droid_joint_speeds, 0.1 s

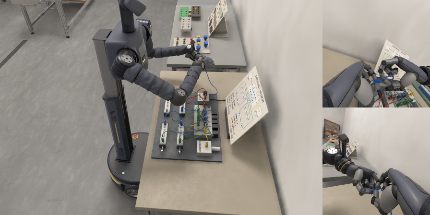R joints 62 10 -81 91 45 -31 43, 486 221 216, -5 53 -85, 62 69 39, 0, tips 18 37 106, 19 55 108, 7 44 66, -9 41 58, -21 40 53. L joints -7 31 8 107 94 -51 17, 485 220 199, 9 -95 -30, -100 -9 1, 2, tips 18 -34 106, 18 -58 109, 6 -45 63, -10 -43 56, -22 -42 51. Torso joints 780. Base. Camera 508 -1379 1250, -16 73 -66, 98 17 -4

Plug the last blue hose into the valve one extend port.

[0.00, 0.00, 0.00, 0.00, 0.00, 0.00, 0.00, 1.00, 0.000, 0.000, 0.000, 0.000, 0.000, 0.000, 0.000, 0.000, 0.000, 0.000, 0.000, 0.000, 0.000, 0.000, 0.000, 0.00, 0.00, 0.00, 0.00, 0.00, 0.00, 0.00, 0.94, -0.002, 0.017, 0.006, -0.002, -0.014, 0.002, 0.000, 0.000, 0.000, 0.000, 0.000, 0.000, 0.000, 0.000, 0.000, 0.000, 0.000, 0.000, 0.00]
